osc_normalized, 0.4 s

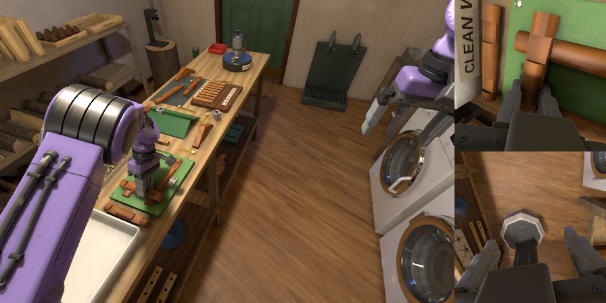R 480 -301 1208, 0 0 -100, -22 -97 0, 94. L 490 320 890, -38 11 -92, 89 -25 -39, 27. Base. Camera 130 8 1488, 68 7 -73, 10 -100 0

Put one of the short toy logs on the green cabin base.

[0.000, 0.000, 0.000, 0.000, 0.000, 0.000, -1.00, -0.003, 0.001, -0.005, -0.012, -0.031, -0.002, 0.03, 0.000, 0.000, 0.000]
